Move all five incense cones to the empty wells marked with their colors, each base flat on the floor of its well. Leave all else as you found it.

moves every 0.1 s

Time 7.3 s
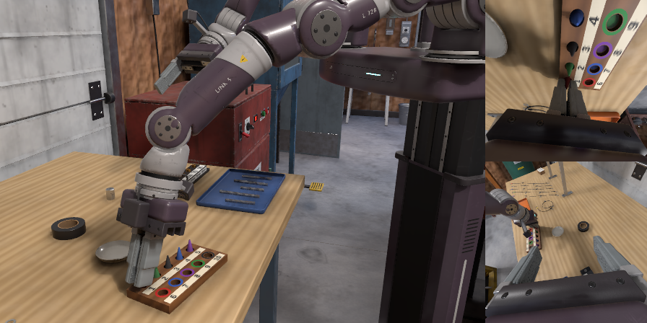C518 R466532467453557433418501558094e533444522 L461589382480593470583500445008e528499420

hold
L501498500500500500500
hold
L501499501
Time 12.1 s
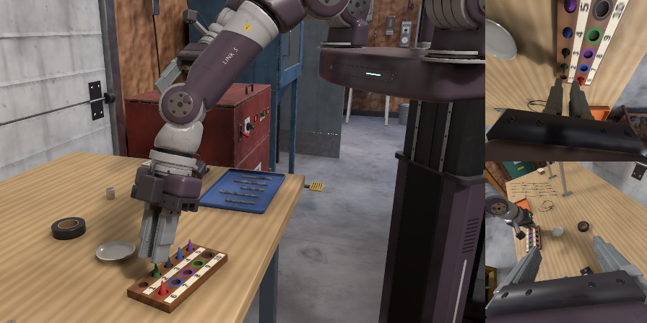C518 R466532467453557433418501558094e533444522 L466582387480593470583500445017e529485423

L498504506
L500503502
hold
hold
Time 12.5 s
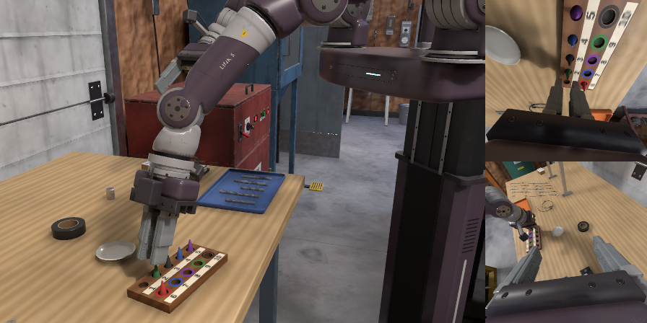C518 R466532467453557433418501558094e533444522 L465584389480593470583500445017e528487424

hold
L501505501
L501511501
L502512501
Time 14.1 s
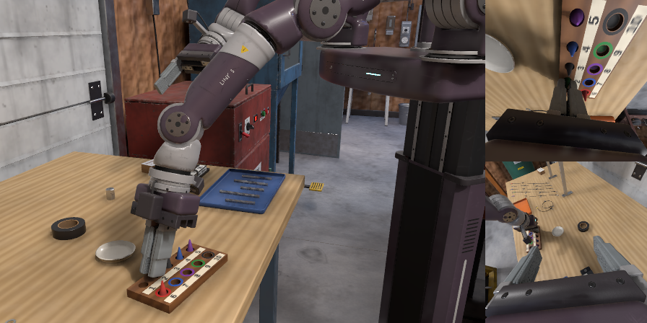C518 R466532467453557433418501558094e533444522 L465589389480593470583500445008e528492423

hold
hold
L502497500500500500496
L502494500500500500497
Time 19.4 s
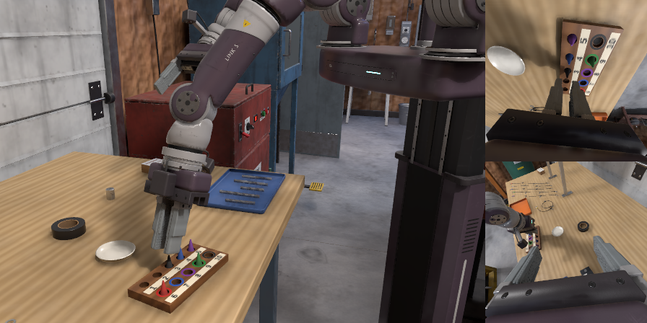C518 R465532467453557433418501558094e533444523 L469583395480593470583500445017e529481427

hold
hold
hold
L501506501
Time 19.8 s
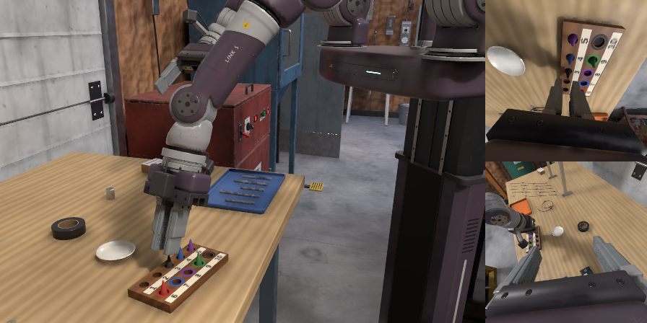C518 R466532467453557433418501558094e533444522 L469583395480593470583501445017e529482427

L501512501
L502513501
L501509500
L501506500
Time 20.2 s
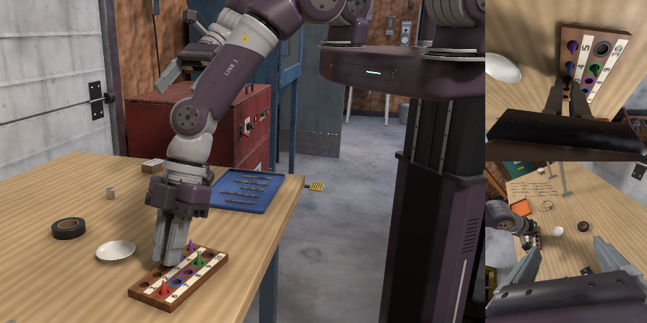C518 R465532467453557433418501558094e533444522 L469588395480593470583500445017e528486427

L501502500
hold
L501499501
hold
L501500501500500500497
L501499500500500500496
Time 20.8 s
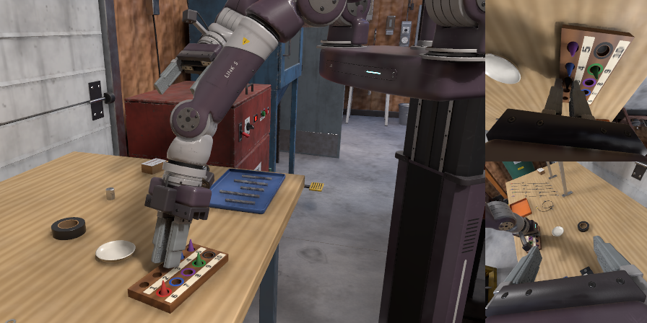C518 R466532467453557433418501558094e533444522 L468589395479593470583501445017e528487427

L501499500
L501499500500500500497
hold
L501498500500500500497
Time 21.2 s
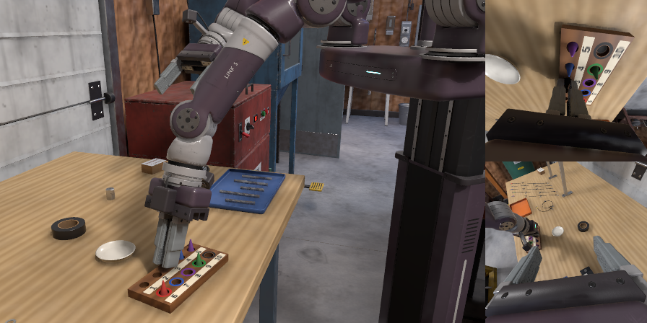C518 R466532467453557433418501558094e533444522 L469589395480593470583500445010e528487427

hold
hold
hold
L501499501
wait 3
L501497500
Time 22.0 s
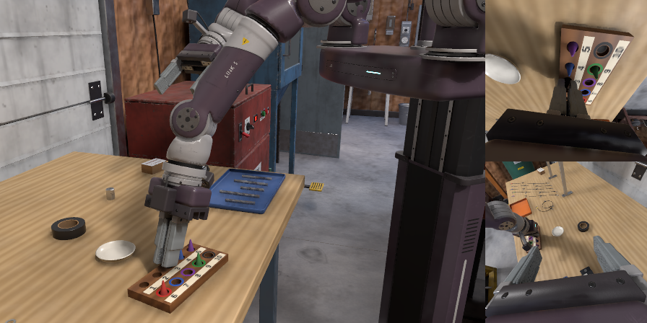C518 R466532467453557433418501558094e533444522 L468589395480593470583500445009e528487427

L501495500
L501491500
L503487501
L508483504
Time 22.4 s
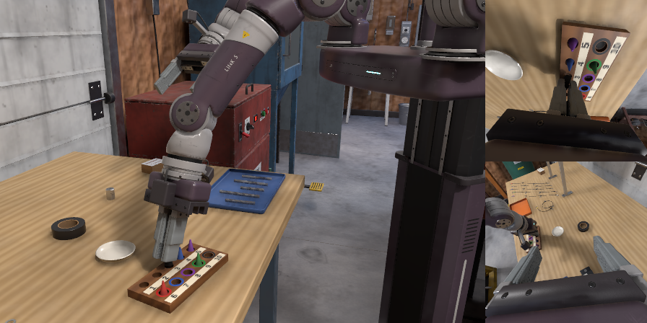C518 R465532467453557433418501558094e533444522 L469586395480593470583500444009e528484427

L515483508
L525488513
L532495517
L530502516
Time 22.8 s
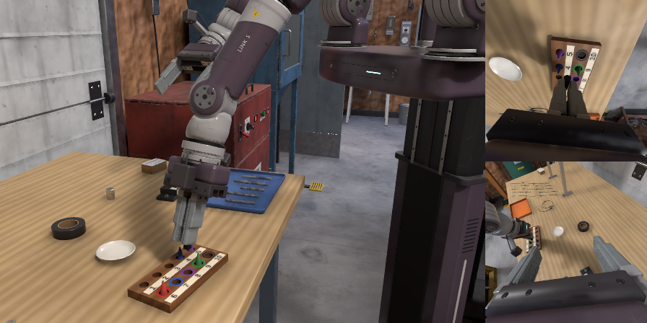C518 R466532467453557433418501558094e533444522 L478581400479593470583501444009e533474429

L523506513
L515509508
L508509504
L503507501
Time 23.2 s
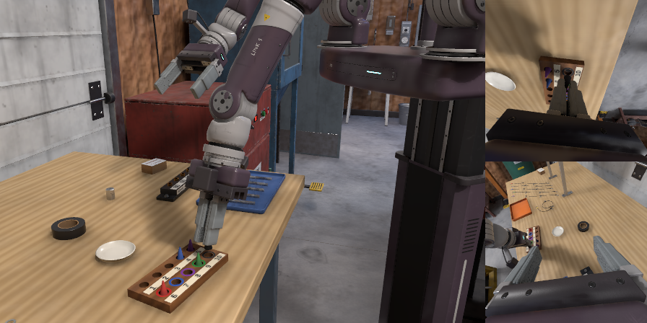C518 R466532467453557433418501558094e533444522 L484585404479593470583500445009e536475431

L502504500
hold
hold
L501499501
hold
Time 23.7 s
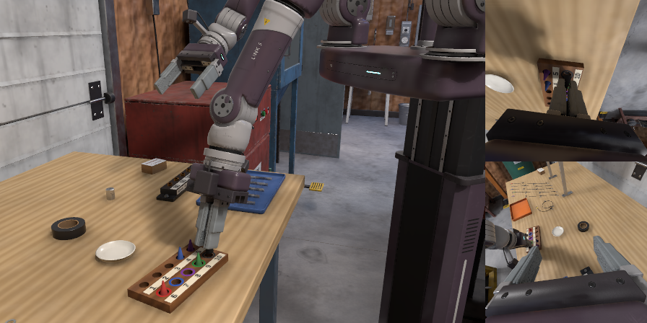C518 R466532467453557433418501558094e533444522 L484586404480593470583500444009e535476431

hold
hold
L501499500497500502500
L501499501494500505500
L501499501493500506500
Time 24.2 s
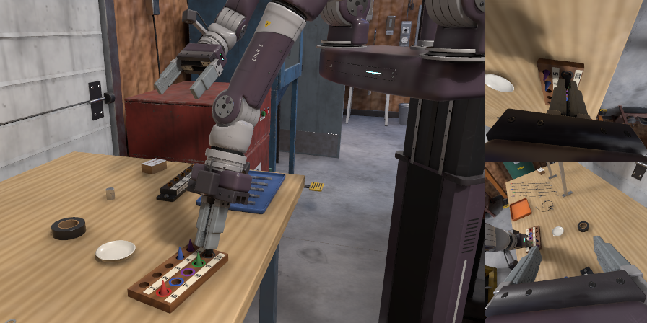C518 R465532467453557433418501558094e533444522 L484586404477591466583501444009e538478433

L501498501494500506500
L501498501496500504500
L500499500
hold
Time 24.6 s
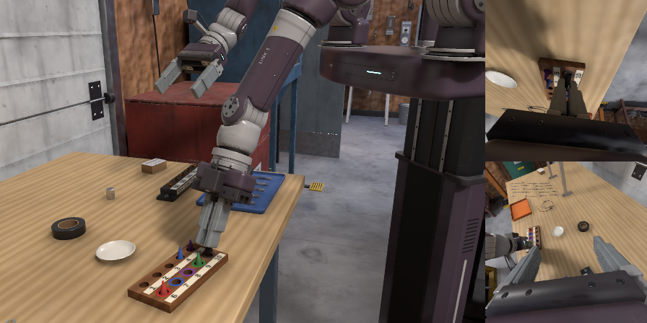C518 R466532467453557433418501558094e533444522 L484586404472588461583502444009e542480435

L501500500
hold
hold
hold
L502502500
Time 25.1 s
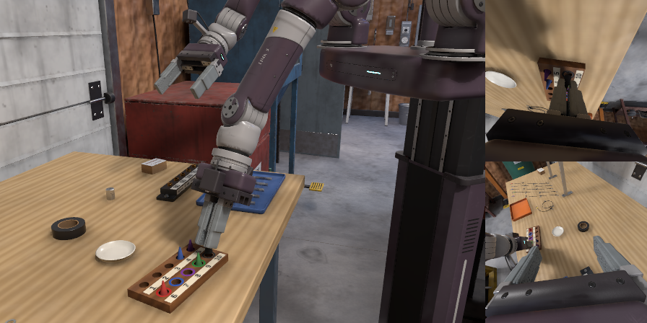C518 R466532467453557433418501558094e533444522 L484586404472588461583502444009e542481435

L502504500
L501503500
L500502501
L501502501
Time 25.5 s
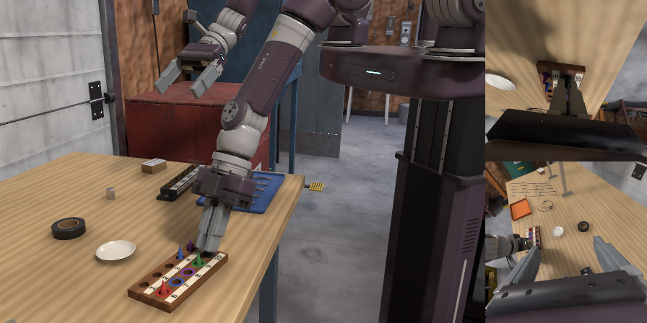C518 R466532467453557433418501558094e533444522 L484588404472588461583502445009e542482435

L502503500
L502504500
L501503500
hold
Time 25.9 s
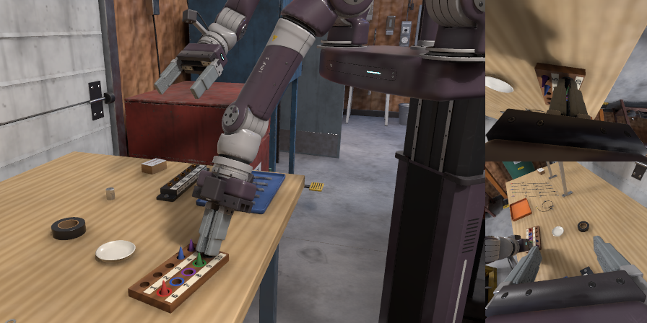C518 R466532467453557433418501558094e533444522 L484589404472588461583502444009e542484435

hold
hold
L501499501500500500509
hold
hold
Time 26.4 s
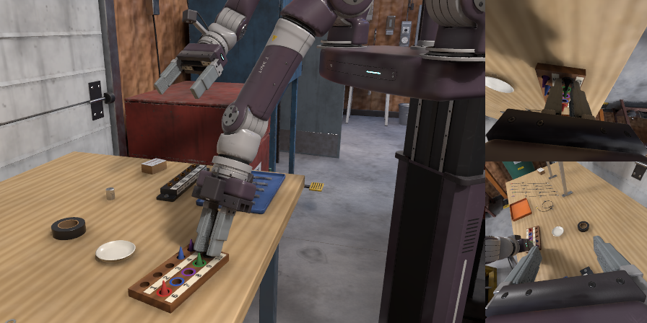C518 R466532467453557433418501558094e533444522 L484589404472588461583502444018e542484435

hold
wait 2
L501497500501500499500
L501494500
L500490500502500498500
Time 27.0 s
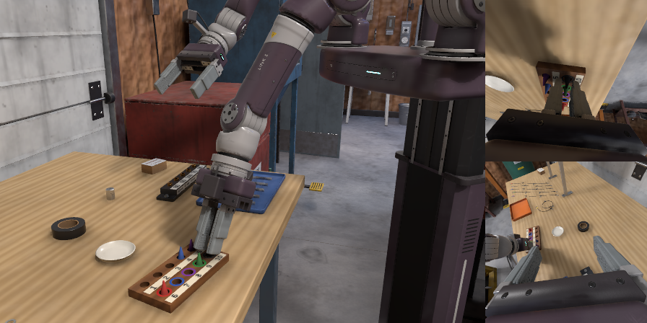C518 R466532467453557433418501558094e533444522 L484588404473589462583502444018e541482435

L499486500502500498500
L493483499503500498500
L486482497502500498500
L479488496502500498500
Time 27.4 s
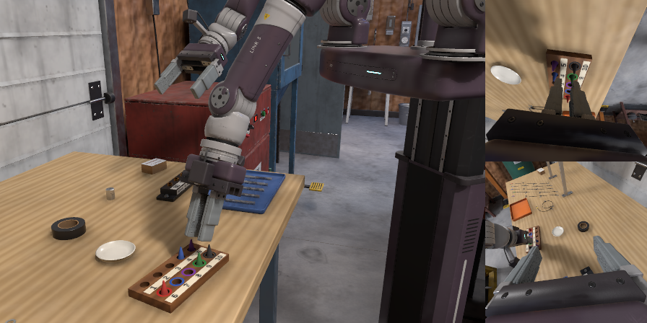C518 R466532467453557433418500558094e533444522 L480581403476591465583501444018e537476433

L476497496502500498500
L480502497503500498500
L488504498503500498500
L495504499502501499500
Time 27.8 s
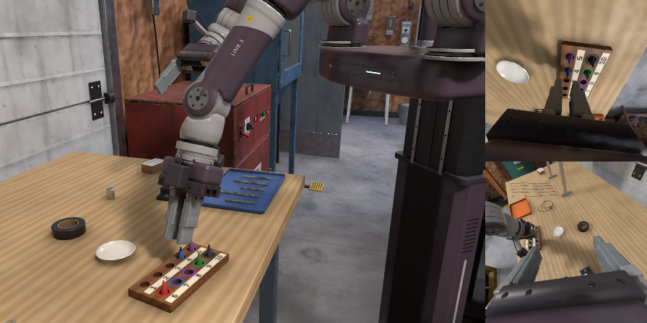C518 R465532467453557433418501558094e533444522 L472583402479593469583500444018e531478431

L499503500502501499500
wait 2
L501499500
hold
L501500500
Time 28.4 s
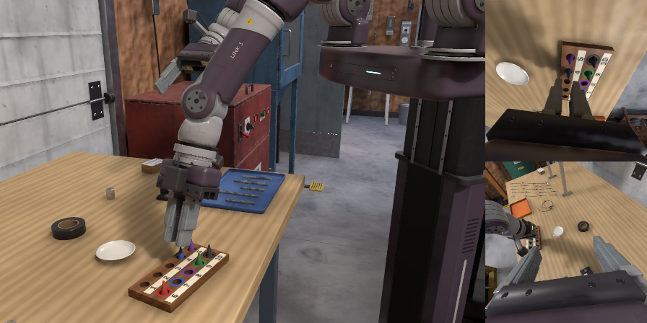C518 R466532467453557433418501558094e533444522 L472583402479593470583500444018e530479430

L502505500
L502510500
L502511501
L501509501
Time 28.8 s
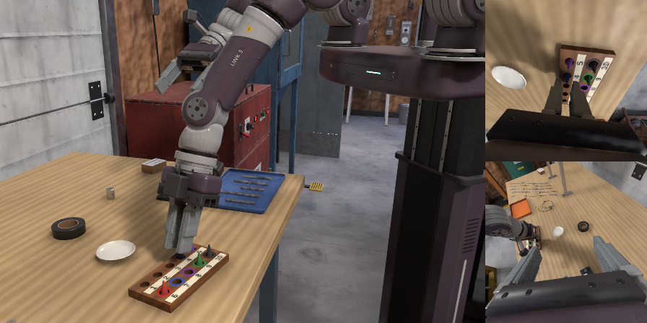C518 R466532467453557433418501558094e533444523 L473587402480593470583500444018e530482430

L501506500
L501503500
hold
hold
L501499501500500500497
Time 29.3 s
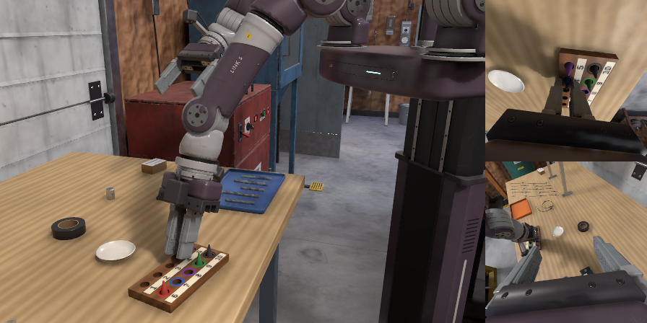C518 R466532467453557433418501558094e533444522 L472589402479593470583500444018e530484430

L501499501500500500496
hold
L501499500500500500497
hold
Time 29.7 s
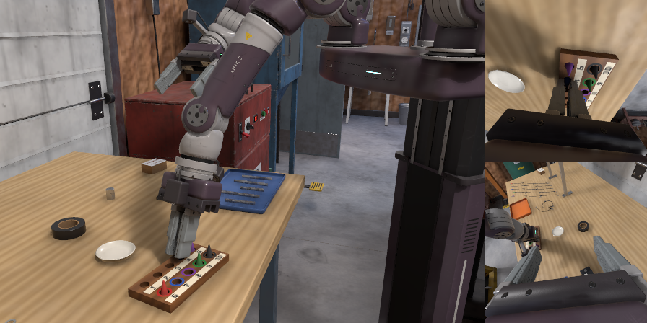C518 R466532467453557433418501558094e533444522 L472589402480593470583500444011e529484430

L501499500500500500497
hold
hold
hold
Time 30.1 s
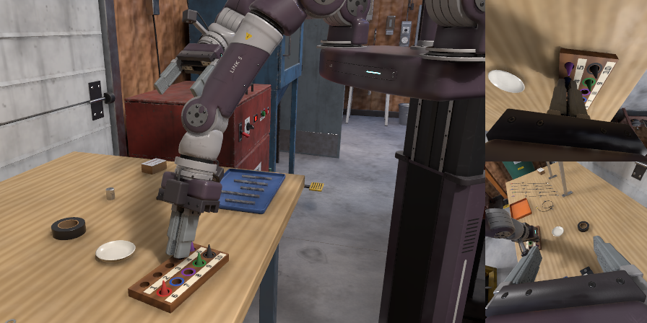C518 R466532467453557433418501558094e533444522 L472589402480593471583500444008e529484430

hold
L501497500500500500496
L501494500500500500497
L501490500
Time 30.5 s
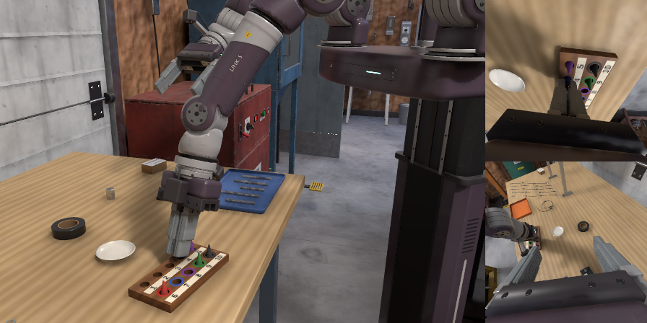C518 R466532467453557433418501558094e533444522 L472588402480593471583500444008e529483430

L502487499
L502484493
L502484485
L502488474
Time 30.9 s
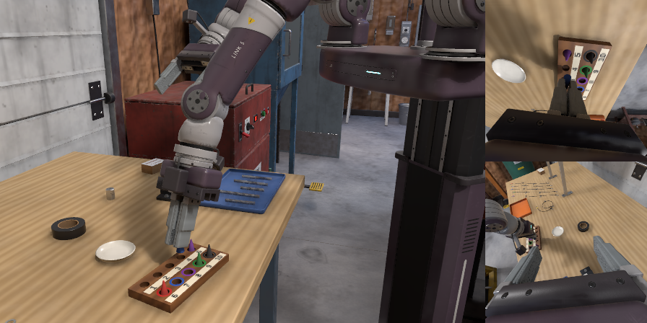C518 R466532467453557433418501558094e533444522 L473582399479593470583500444008e530478428

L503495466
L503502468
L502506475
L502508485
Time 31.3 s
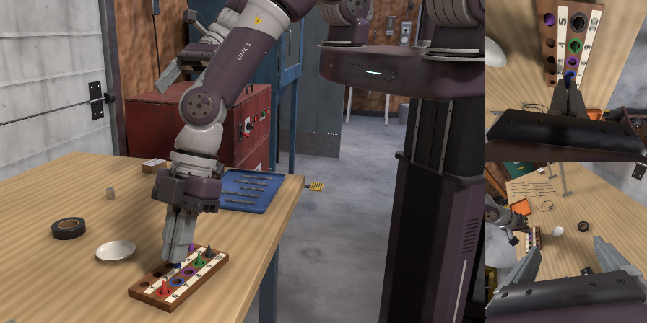C518 R466532467453557433418501558094e533444523 L473582387480594471583500444008e531480421

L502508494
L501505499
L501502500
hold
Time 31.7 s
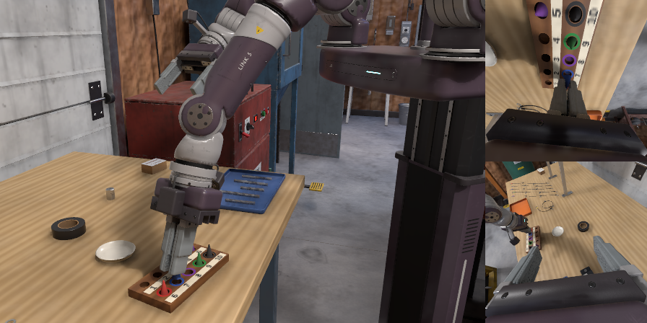C518 R466532467453557433418501558094e533444523 L474585384480593471583500444008e531483420

L501500500
hold
hold
L501499501
L501501501
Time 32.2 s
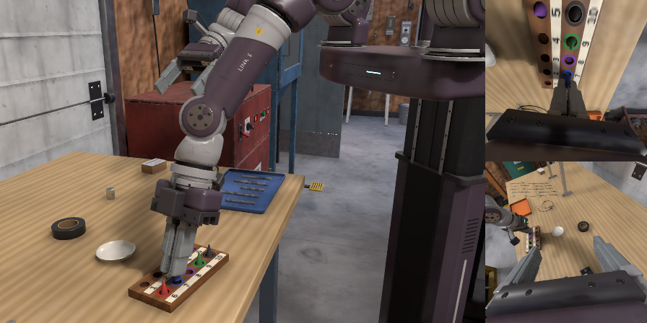C518 R466532467453557433418501558094e533444522 L474586384480593471583500444008e531483420

L501503502
L501504501
L501503501
L501502501
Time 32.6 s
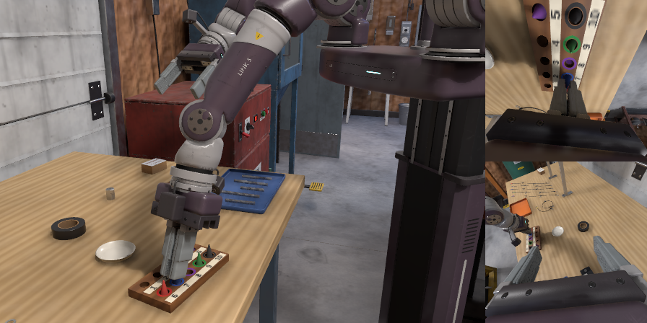C518 R466532467453557433418501558094e533444522 L473587384480593471583500444008e531484420

L501503501
L501503500
L501503500
Re500500500 Le497500499
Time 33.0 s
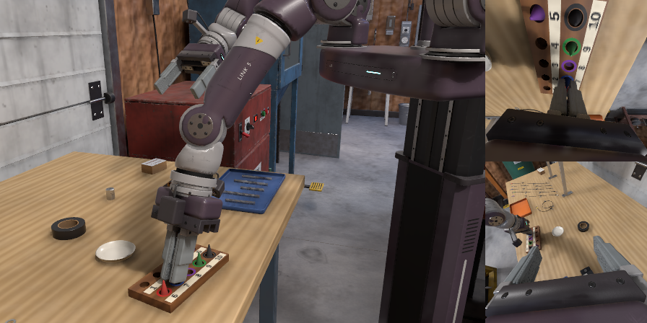C518 R466532467453557433418501558094e533444522 L473589384480593471583500444008e531486420

L501499501e499500500
Le501502501
hold
hold
hold
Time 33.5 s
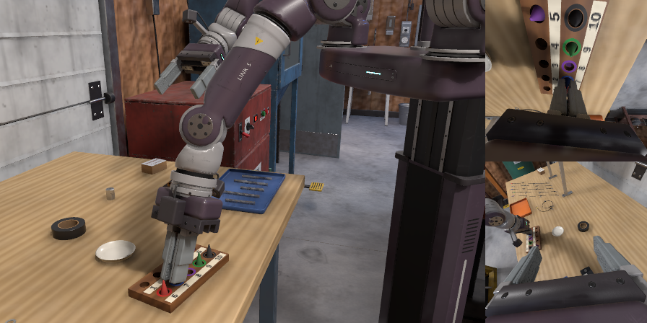C518 R466532467453557433418501558094e533444523 L473589384480593470583500444008e531486420

hold
L501499500500500500509
hold
hold
hold
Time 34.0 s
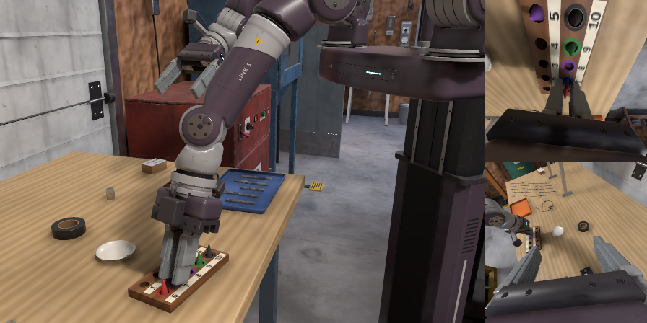C518 R466532467453557433418501558094e533444523 L473589384480593471583500444017e531486420

L501496501
L501493501
L501489501
L502486503
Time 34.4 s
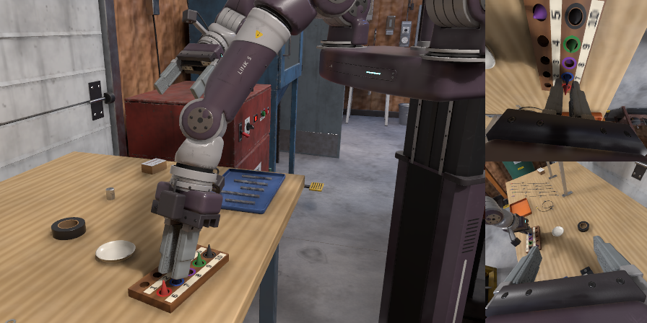C518 R466532467453557433418501558094e533444523 L474586385480593471583500444017e531484420

L502484512
L503486523
L505491535
L506495541
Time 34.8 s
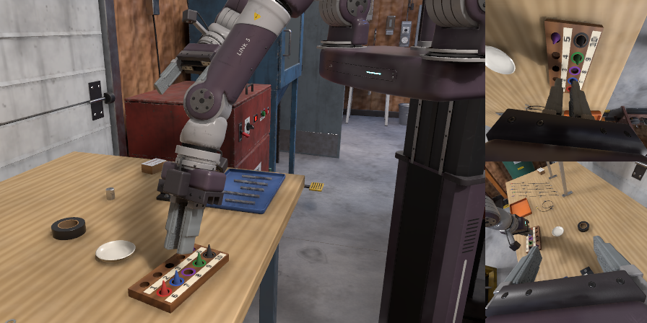C518 R466532467453557433418500558094e533444523 L474582393479593470583500444017e531477425

L506499538
L505502531
L504504522
L503504514
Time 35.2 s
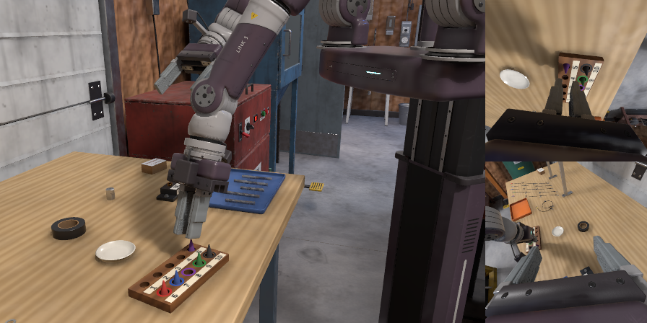C518 R466532467453557433418501558094e533444523 L476583407480593470583500444017e532476433

L502503508500500500500
L501503504
hold
hold
hold
